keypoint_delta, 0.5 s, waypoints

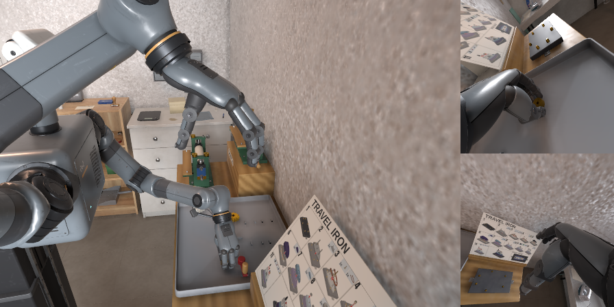R -18 185 405, 0 100 0, 98 0 -21, 96, tips 17 -13 122, 29 106 123, 6 107 125, -18 107 121. L -15 753 708, 0 100 0, -39 0 92, 18, tips 17 -29 123, 25 -63 124, 6 -64 124, -13 -40 59. Base. Camera 775, 0 44 90, 100 -1 0

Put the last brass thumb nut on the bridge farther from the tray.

R501500500t500500500r500500500 L498469514504501486495500514t501490497i500503499m500505498r500498498 B500500500
